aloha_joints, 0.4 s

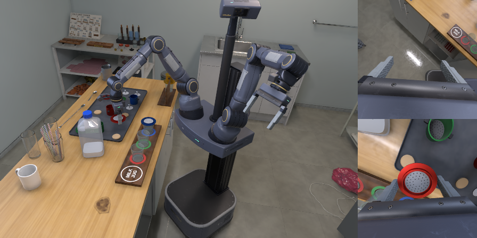R joints -2 33 -10 89 -17 57 16, 507 -283 122, 0 0 -100, -22 -97 0, 89. L joints 58 -22 3 81 19 88 -61, 274 458 470, 56 -4 -83, -8 -100 0, 110. Torso joints 577. Base. Camera 1010 888 992, -52 -63 -57, -80 60 6
[1.010, -0.386, 0.052, 1.416, 0.339, 1.529, -1.057, 1.00, -0.030, 0.576, -0.180, 1.557, -0.303, 0.992, 0.271, 0.81, 0.577, 0.000, 0.000, 0.000]

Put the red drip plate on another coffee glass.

[1.009, -0.386, 0.051, 1.416, 0.340, 1.530, -1.058, 1.00, -0.229, 0.648, -0.152, 1.547, -0.302, 1.006, 0.488, 0.78, 0.577, 0.000, 0.000, 0.000]
